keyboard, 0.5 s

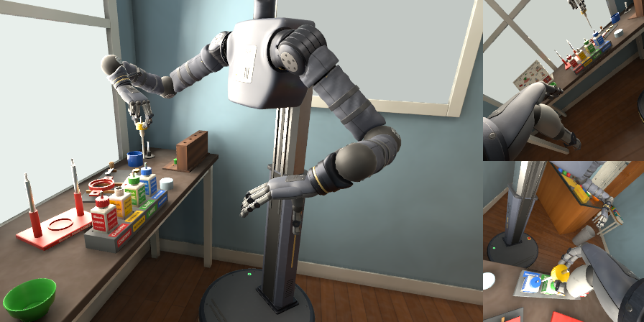R -352 254 1090, 2 100 1, 86 -1 -51, 31, tips 15 25 124, 23 70 125, 7 71 125, -10 42 56, -22 42 51. L 81 347 603, -25 97 8, 92 26 -29, 96, tips 15 12 123, 21 -106 124, 4 -106 125, -13 -107 122, -28 -104 102. Base. Camera 1362, 1 33 94, 100 -4 0

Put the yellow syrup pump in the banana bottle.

R> a27 f5 s129 q35 x15
